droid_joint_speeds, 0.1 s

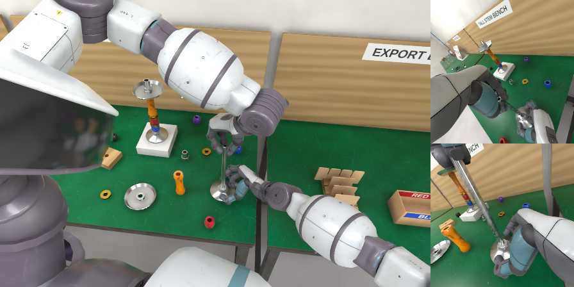R joints 74 50 -88 102 99 -13 19, 606 -20 21, -28 72 -64, 93 36 -1, 38, tips 23 18 143, 22 98 144, 9 54 93. L joints 126 12 -114 108 87 -102 165, 604 -26 232, 0 0 -100, -30 -95 0, 3, tips 22 -46 153, 34 -69 155, 9 -71 154. Torso joints 482. Base. Camera 56 -215 865, 64 26 -73, 39 -92 1

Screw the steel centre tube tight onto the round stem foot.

[-0.02, -0.01, 0.00, -0.02, 0.01, 0.00, -0.02, 0.81, 0.000, 0.000, 0.000, 0.000, -0.007, -0.009, 0.000, 0.000, 0.000, 0.15, 0.18, -0.16, 0.51, -0.82, 0.47, -1.11, 1.00, 0.001, 0.011, 0.004, 0.000, 0.010, -0.004, 0.000, 0.000, 0.000, 0.007, 0.000, 0.000, 0.00]
